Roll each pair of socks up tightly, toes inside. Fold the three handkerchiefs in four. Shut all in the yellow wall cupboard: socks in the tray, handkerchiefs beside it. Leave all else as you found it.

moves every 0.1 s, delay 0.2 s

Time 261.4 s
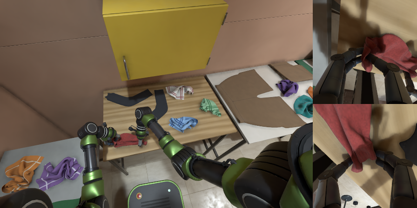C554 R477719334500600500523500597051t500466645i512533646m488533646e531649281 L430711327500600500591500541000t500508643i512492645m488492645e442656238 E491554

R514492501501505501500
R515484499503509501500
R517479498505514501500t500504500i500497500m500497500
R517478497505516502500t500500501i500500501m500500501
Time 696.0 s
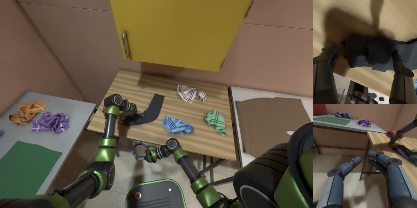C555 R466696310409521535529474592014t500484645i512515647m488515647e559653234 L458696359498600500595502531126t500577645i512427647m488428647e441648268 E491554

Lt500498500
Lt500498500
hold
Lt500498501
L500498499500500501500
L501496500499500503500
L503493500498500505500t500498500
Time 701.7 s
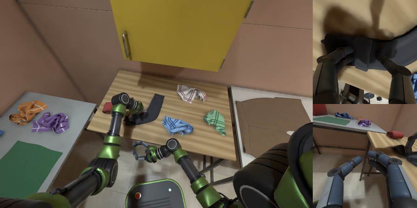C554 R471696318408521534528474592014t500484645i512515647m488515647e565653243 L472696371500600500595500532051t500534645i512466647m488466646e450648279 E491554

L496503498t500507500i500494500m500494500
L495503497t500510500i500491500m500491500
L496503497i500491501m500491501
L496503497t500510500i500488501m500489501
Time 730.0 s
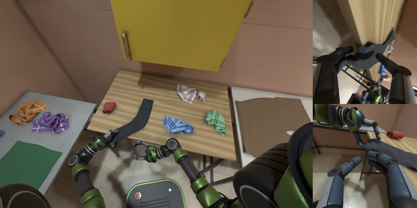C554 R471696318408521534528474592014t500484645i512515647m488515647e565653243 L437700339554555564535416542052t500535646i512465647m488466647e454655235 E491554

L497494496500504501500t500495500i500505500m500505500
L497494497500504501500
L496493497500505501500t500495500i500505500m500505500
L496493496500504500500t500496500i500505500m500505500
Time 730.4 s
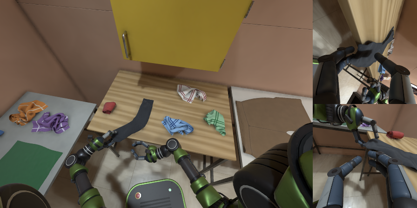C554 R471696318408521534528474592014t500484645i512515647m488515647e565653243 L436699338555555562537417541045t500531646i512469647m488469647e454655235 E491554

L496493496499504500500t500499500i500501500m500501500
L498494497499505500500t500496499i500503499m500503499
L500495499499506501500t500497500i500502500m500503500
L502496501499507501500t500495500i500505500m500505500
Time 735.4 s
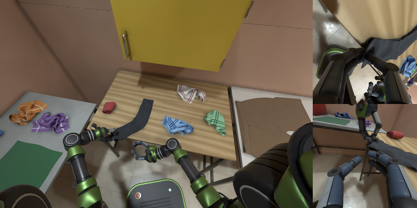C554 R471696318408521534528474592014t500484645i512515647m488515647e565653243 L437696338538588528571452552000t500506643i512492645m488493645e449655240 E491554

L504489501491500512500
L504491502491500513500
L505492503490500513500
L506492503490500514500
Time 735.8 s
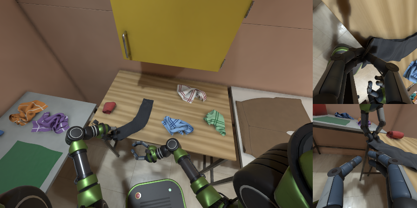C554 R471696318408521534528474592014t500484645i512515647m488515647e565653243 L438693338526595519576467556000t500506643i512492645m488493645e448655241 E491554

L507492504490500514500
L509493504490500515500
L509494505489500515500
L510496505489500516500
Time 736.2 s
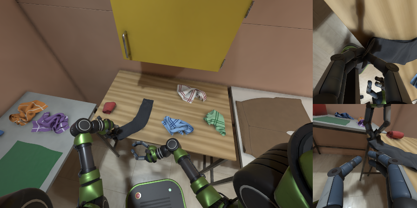C554 R471696318408521534528474592014t500484645i512515647m488515647e565653243 L439691339511599508580486559000t500506643i512492645m488493645e447655245 E491554

L510496505488500516500
L511497505489500516500
L510498506489500516500
L510500506489500516500
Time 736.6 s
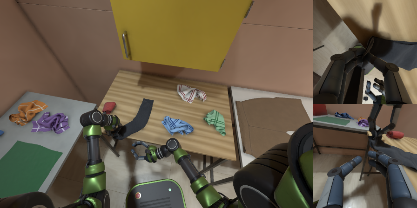C554 R471696318408521534528474592014t500484645i512515647m488515647e565653243 L442689341494600495580508559000t500506643i512492645m488493645e446655251 E491554

L510500506489500516500
L510501506488500515500
L510501505488500515500
L510501505489500515500
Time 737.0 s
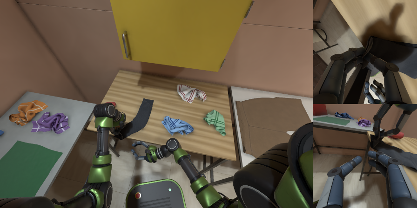C554 R471696318408521534528474592014t500484645i512515647m488515647e565653243 L444689343476595482577530557000t500506643i512492645m488493645e447654259 E491554

L510502505490500515500
L509502505490500515500
L509503506490500515500
L509504505490500514500
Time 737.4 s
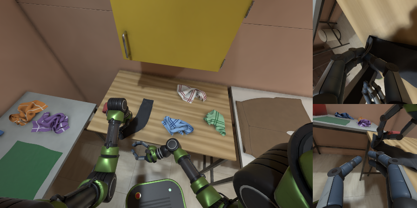C555 R466696310409521535529474592014t500484645i512515647m488515647e559653234 L442689337460586470570550551000t500506643i512492645m488493645e444651260 E491554

L509504505491500513500
L508505505491500512500
L508505504491500512500
L507506504492500511500
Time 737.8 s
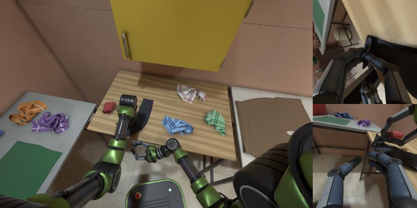C555 R466696310409521535529474592014t500484645i512515647m488515647e559653234 L445690338446575461560567544000t500506642i512492645m488493645e448648268 E491554

L507505503493500510500
L505504502495500507500
hold
hold
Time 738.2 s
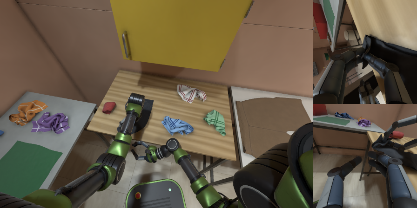C555 R466696310409521535529474592014t500484645i512515647m488515647e559653234 L447692340437563454551578537000t500506642i512492645m488493645e452645275 E491554

hold
hold
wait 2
L499500500
hold
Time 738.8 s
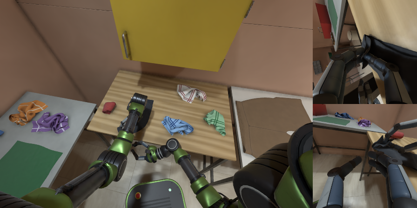C555 R466696310409521535529474592014t500484645i512515647m488515647e559653234 L448693340435559452548580535000t500506642i512492645m488493645e453644277 E491554

hold
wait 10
L500499499505500495500
L499498499509500489500
L499498499512500484500
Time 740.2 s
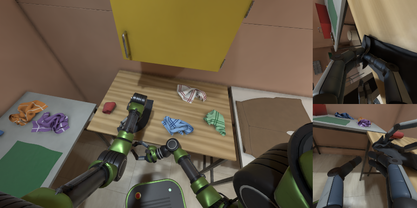C555 R466696310409521535529474592014t500484645i512515647m488515647e559653234 L447693340435559452548580535000t500506642i512492645m488493645e453644277 E491554

L499498499513500482500
L499499499513500482500t500496499
L500499498513500483500t500497499i500504499
L500499499513500483500m500503499
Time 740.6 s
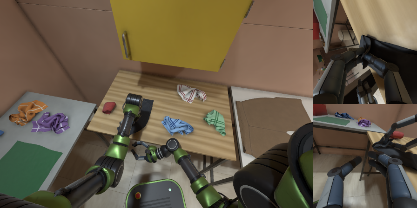C555 R466696310409521535529474592014t500484645i512515647m488515647e559653234 L447693340445573460559568543000t500506642i512492645m488493645e449647271 E491554

L500498499513500483500t500497499
L499498499512500483500t500499500i500502499m500501499
L500499499512500483500t500504501i500499500m500498500
L500499499512500484500t500506502i500497501m500496501
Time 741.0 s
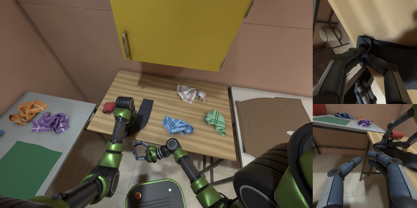C555 R466696310409521535529474592014t500484645i512515647m488515647e559653234 L448693341461588472571548552000t500506643i512492646m488493645e445650263 E491554

L500499499512500484500t500509502i500494501m500493501
L500500499512500484500m500494501
L500500499511500484500
L500500499511500484500
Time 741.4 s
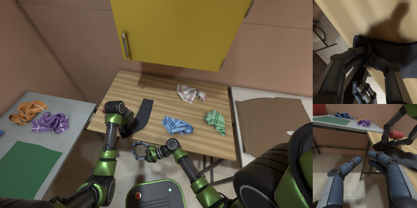C554 R471696318408521534528474592014t500484645i512515647m488515647e565653243 L453693349479596485577526557005t500511645i512489646m488490646e448653263 E491554

L500500499511500484500t500503500i500497500m500497500
L500500499512500485500m500497500
L500500499512500485500
L499500499511500485500
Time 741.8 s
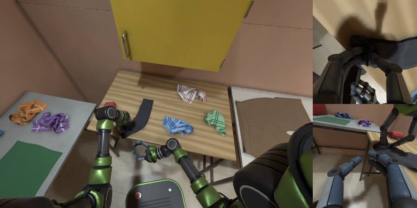C554 R471696318408521534528474592014t500484645i512515647m488515647e565653243 L454694349497600497580504559014t500516645i512485647m488485646e447654256 E491554

L499500499511500485500t500503500i500497500m500496500
L499500499511500485500i500497500m500497500
L499500498511499486500
L499500498508499490500
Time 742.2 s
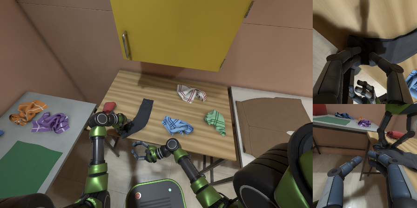C554 R471696318408521534528474592014t500484645i512515647m488515647e565653243 L454694349514598510579483558019t500519645i512483647m488483646e446655249 E491554

Li500499500
Lm500499500
Li500499500
hold
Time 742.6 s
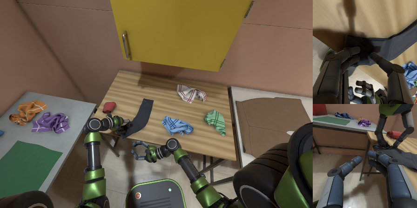C554 R471696318408521534528474592014t500484645i512515647m488515647e565653243 L454693349526594520576467557023t500521645i512480647m488481646e447655245 E491554

hold
Lm500499501
hold
L501500499
L502500499500501499500
Lm500499500
L501500499
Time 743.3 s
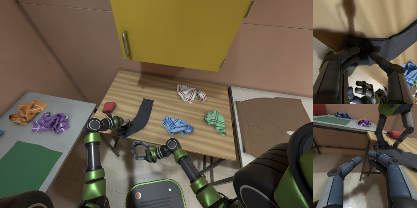C554 R471696318408521534528474592014t500484645i512515647m488515647e565653243 L454694349526594520576467557024t500521645i512480646m488480647e447655245 E491554

L500500499500500500500
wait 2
L499499499498500504500t500498500i500501500m500502500
L498497498495500507500t500495499i500504499m500504499
L497496497493500510500t500499500i500500501m500501500
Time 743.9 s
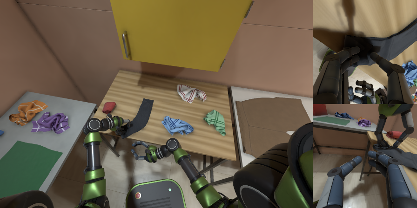C554 R471696318408521534528474592014t500484645i512515647m488515647e565653243 L454694349527594520576466556024t500521645i512480646m488480647e447655245 E491554

L497495496492500511500t500497499i500503499m500503499
L497495496492500512500t500498501i500502501m500502501
L497495497491500512500t500501500i500501500m500500501
L497497497490500513500t500502501
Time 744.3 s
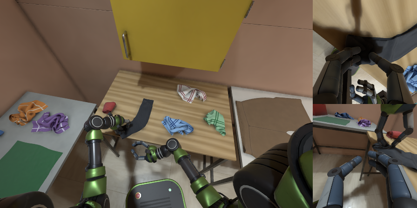C554 R471696318408521534528474592014t500484645i512515647m488515647e565653243 L453693348518597513578477558019t500518645i512482646m488483646e446655247 E491554

L496498496490500514500t500505500i500496500m500496500
L495500496489500515500i500496500
L495500496489500515500t500503500m500496500
L495500496489500515500t500505500i500495500m500494500
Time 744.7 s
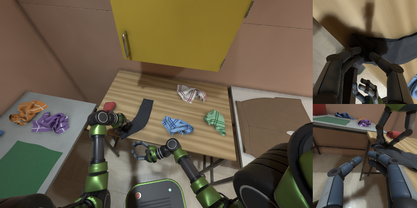C554 R471696318408521534528474592014t500484645i512515647m488515647e565653243 L452692347504600503580495559020t500519645i512482647m488483647e446655251 E491554

L496500496489500515500t500504500m500496500
L496501495489500515500t500507500i500493500m500493500
L496501496490500514500
L497500497493500510500
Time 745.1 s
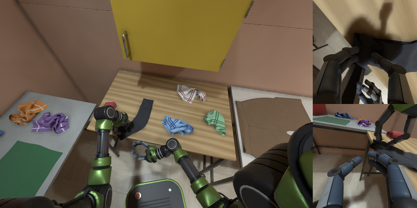C554 R471696318408521534528474592014t500484645i512515647m488515647e565653243 L450693346487599490579517559030t500524645i512477647m488477647e447654257 E491554

L499499498496500506500
hold
hold
hold
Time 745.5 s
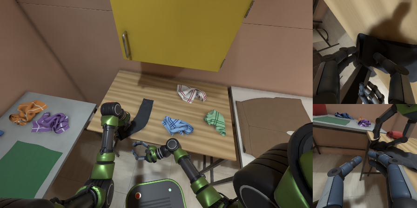C555 R466696310409521535529474592014t500484645i512515647m488515647e559653234 L443692337474595481577532555040t500529645i512472647m488472647e442653253 E491554

hold
L498500498502500498500t500504500i500496500m500496500
L496500497503500496500
L494500495505500494500t500508500i500492500m500492500
L493499494505500494500t500503500i500496500m500497500
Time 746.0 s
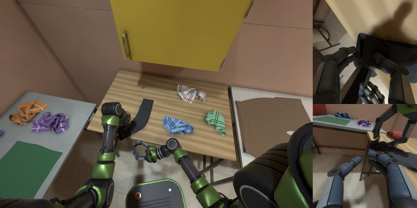C554 R471696318408521534528474592014t500484645i512515647m488515647e565653243 L448693345474595481576532556042t500530645i512471647m488471647e448653261 E491554

L494499494505500493500t500508500i500491500m500492500
L494500495505500493500
L495502496506500492500i500495500
L496503497507500490500
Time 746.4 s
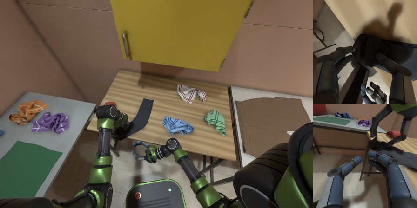C554 R471696318408521534528474592014t500484645i512515647m488515647e565653243 L446693343481597486578524558054t500536645i512465647m488465647e447654257 E491554

L498504497508500489500
L498504498509500488500
L498504498509500488500
L498504498509500489500t500499500m500500499
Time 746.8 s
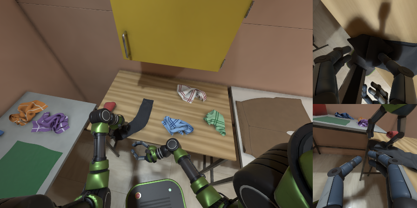C554 R471696318408521534528474592014t500484645i512515647m488515647e565653243 L445694342491599493580511559064t500541645i512460647m488460647e446655252 E491554

L500503499506500492500t500496500i500503500m500503500
L502502500t500497500
L503500502t500495500i500505500m500505500
L504499502t500497500i500502500m500502500
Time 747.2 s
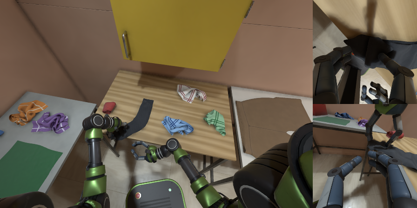C554 R471696318408521534528474592014t500484645i512515647m488515647e565653243 L445695342504600503580496559063t500540645i512460647m488461647e446655247 E491554

L504499502499500501500t500494499i500505499m500505499
L504499501t500495500i500505500m500505500
L504499502t500495500i500505500m500505500
L504498502500500501500t500496500i500505500m500505500
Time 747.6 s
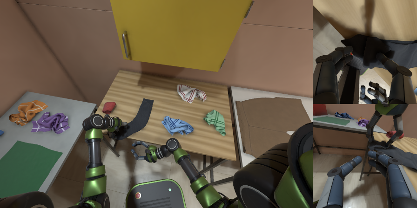C554 R471696318408521534528474592014t500484645i512515647m488515647e565653243 L446695343505600503580494559054t500535645i512464647m488465647e446655247 E491554

L504498502499500502500t500496500i500505500m500505500
L504497502498500504500t500496500i500505500m500505500
L504497502497500504500t500496500i500505500m500505500
L505497502497500505500t500496500i500505500m500505500
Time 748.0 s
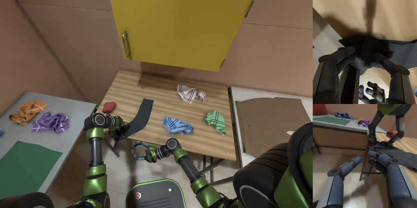C554 R471696318408521534528474592014t500484645i512515647m488515647e565653243 L447695344503600502580496559042t500530645i512470646m488471647e446655248 E491554

L505497502497500505500t500496500i500505500m500505500
L504496502t500498500i500502500m500502500
L503496501501500498500t500494499i500504499m500504499
L501497500506500491500t500499500i500501500m500501500
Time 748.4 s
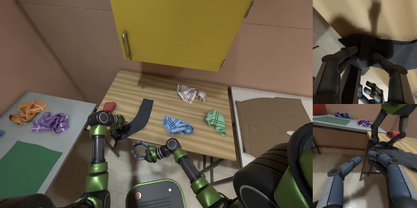C554 R471696318408521534528474592014t500484645i512515647m488515647e565653243 L448694345498600499580502559031t500525645i512476646m488477646e446655251 E491554

L499498498510500486500t500496499i500504499m500504499
L498497498512500483500t500501500i500499500m500499500
L498497498512500483500t500496499i500502499m500503499
L499497499512499484500t500500501i500501501m500501501
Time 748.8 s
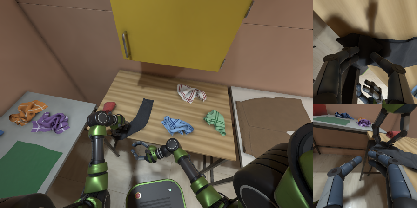C555 R466696310409521535529474592014t500484645i512515647m488515647e559653234 L444693338504600503581495558025t500521645i512479646m488479646e440654242 E491554

L500498499509499489500t500499500i500501500m500501500
Lt500495498i500504499m500504499
L500499499502500498500t500499500i500500501m500501500
Lt500497500i500502500m500503500
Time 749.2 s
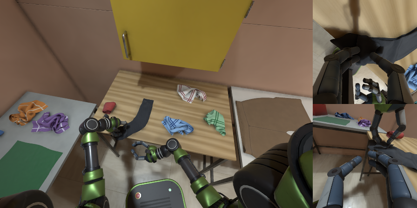C554 R471696318408521534528474592014t500484645i512515647m488515647e565653243 L449693345522596516577473557023t500520645i512480646m488481646e447655244 E491554

Lt500504502i500498501m500498501
Lt500503501i500500501
hold
hold
L500498500497500505500
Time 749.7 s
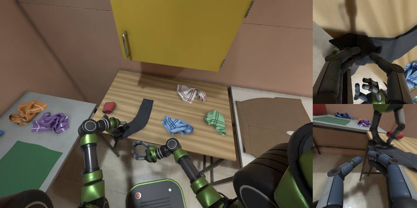C554 R471696318408521534528474592014t500484645i512515647m488515647e565653243 L449693345524595518577470557022t500520645i512481647m488481646e447655243 E491554

L499496500493500509500i500500499
L499494500490500513500
L499494500489500514500
L499494499489500515500
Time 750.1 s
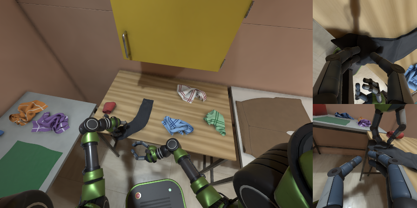C554 R471696318408521534528474592014t500484645i512515647m488515647e565653243 L449692346518597514578477558022t500520645i512481647m488481646e447655245 E491554

L499494499490500514500t500503500i500497500m500497500
L496496496494499508500
L492499494499498501500t500504500i500495500m500495500
L489501491503498497500t500503500
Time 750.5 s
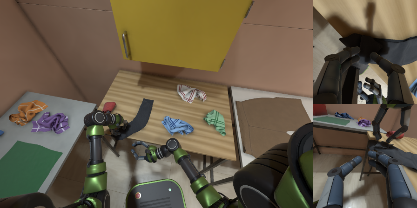C554 R471696318408521534528474592014t500484645i512515647m488515647e565653243 L448691345502600501580497560025t500522645i512480646m488480646e446655250 E491554

L488501490505498495500t500504500i500495500m500496500
L489501490505498494500m500497500
L489501490505497494500t500504500i500496500m500496500
L489501491505497494500t500504500i500497500m500496500
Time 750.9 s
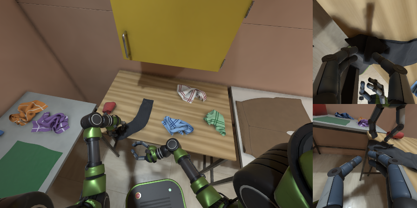C554 R471696318408521534528474592014t500484645i512515647m488515647e565653243 L445691343505600504579494561034t500526645i512475646m488475646e446655248 E491554

L489501490505497494500t500504500i500496500m500496500
L489501491505498494500t500504500i500496500m500496500
L489502490505498494500t500504500i500496500m500496500
L490504492507497492500t500504500i500496500m500496500
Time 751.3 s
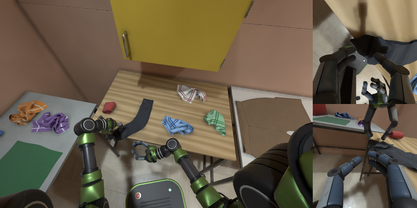C554 R471696318408521534528474592014t500484645i512515647m488515647e565653243 L441691340512599510576485563043t500531645i512471646m488471647e447655243 E491554

L492506494510497489500t500504500i500496500m500496500
L493509495512497487500t500505500i500495500m500495500
L494509495513496487500
L494509495513496487500t500505500i500495500m500495500
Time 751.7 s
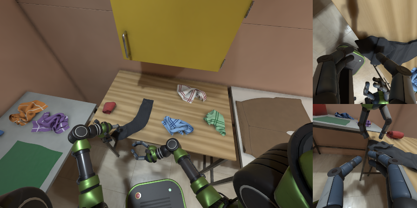C554 R471696318408521534528474592014t500484645i512515647m488515647e565653243 L438693338521596519572472563052t500535645i512466646m488466647e449655239 E491554

L495509495514496486500i500496500m500496500
L495510496514497486500t500505500i500494500m500494500
L495510496513497486500i500496500m500496500
L495510496513496486500t500505500i500494500m500494500
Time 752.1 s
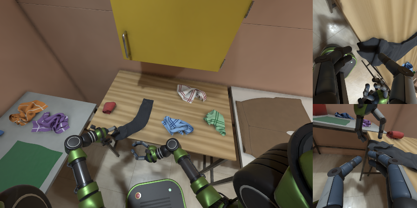C554 R471696318408521534528474592014t500484645i512515647m488515647e565653243 L436696337535587534563451560062t500540645i512461646m488461647e452655235 E491554

L495509497513496487500t500504500i500496500m500496500
L499507500511497489500
L503505503508498492500
L506503506506499494500
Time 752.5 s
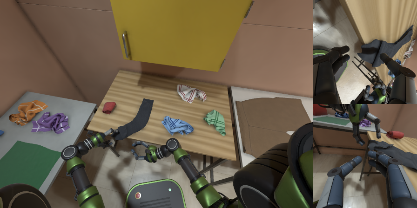C554 R471696318408521534528474592014t500484645i512515647m488515647e565653243 L435699336546575548552434554073t500545645i512456646m488456647e454655234 E491554

L508502507505499495500
L508502508505499496500
L508502508505499496500t500499500i500501500m500501500
L508502508505499495500t500495500i500504500m500503500
